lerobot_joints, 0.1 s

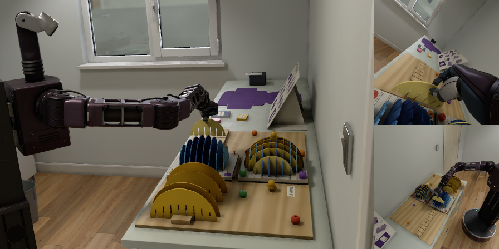R joints 82 33 -84 75 70 -38 18, 669 -69 179, 22 16 -96, 83 48 27, 0, tips 17 36 103, 19 47 106, 5 33 54, -8 32 49, -18 32 46. Torso joints 691. Base. Camera -277 -1426 683, 51 81 -30, 84 -54 -6
{"j1.pos": 82.2, "j2.pos": 33.2, "j3.pos": -83.9, "j4.pos": 75.4, "j5.pos": 70.4, "j6.pos": -38.4, "j7.pos": 18.4, "grip.pos": 0, "thumb_x.pos": 16.5, "thumb_y.pos": 35.8, "thumb_z.pos": 103.5, "index_x.pos": 18.8, "index_y.pos": 47.2, "index_z.pos": 106.1, "middle_x.pos": 4.6, "middle_y.pos": 33.4, "middle_z.pos": 53.6, "ring_x.pos": -8.1, "ring_y.pos": 31.8, "ring_z.pos": 49.3, "little_x.pos": -18.0, "little_y.pos": 31.9, "little_z.pos": 46.1, "t1.pos": 691.1, "forward.pos": 0.0, "left.pos": 0.0, "turn_left.pos": 0.0}

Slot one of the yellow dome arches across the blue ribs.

{"j1.pos": 82.2, "j2.pos": 33.2, "j3.pos": -83.9, "j4.pos": 75.4, "j5.pos": 70.5, "j6.pos": -38.5, "j7.pos": 18.3, "grip.pos": 0, "thumb_x.pos": 16.8, "thumb_y.pos": 42.0, "thumb_z.pos": 101.2, "index_x.pos": 18.2, "index_y.pos": 42.5, "index_z.pos": 104.6, "middle_x.pos": 4.7, "middle_y.pos": 33.4, "middle_z.pos": 53.5, "ring_x.pos": -8.1, "ring_y.pos": 32.1, "ring_z.pos": 49.1, "little_x.pos": -17.8, "little_y.pos": 32.0, "little_z.pos": 46.1, "t1.pos": 691.1, "forward.pos": 0.0, "left.pos": 0.0, "turn_left.pos": 0.0}
